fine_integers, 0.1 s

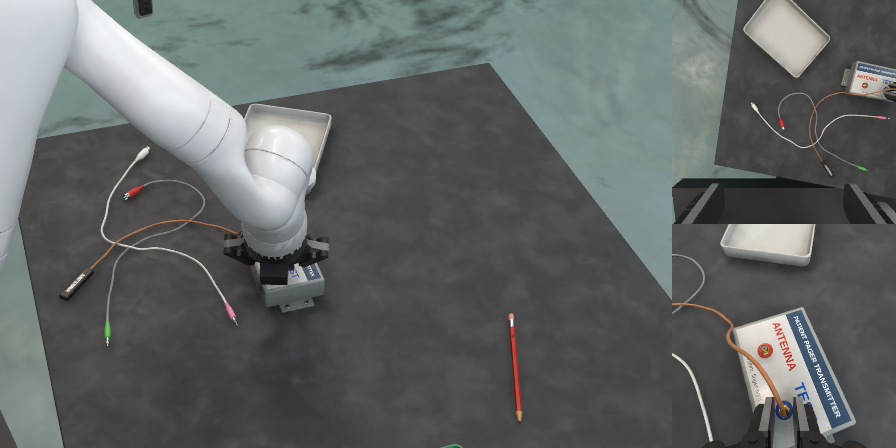R 525 -227 910, 26 43 -87, 86 -52 0, 15. L 458 39 1180, 0 0 -100, 0 -100 0, 85. Camera 37 -1129 1903, 40 63 -67, 86 -51 4
52513,-22687,91020,-24479,-13839,-6603,1469,45822,3921,117986,31400,2,29,8540

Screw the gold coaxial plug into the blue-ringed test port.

52757,-22839,91001,-22370,-16330,-5997,1469,45816,3924,117972,31406,3,14,8540
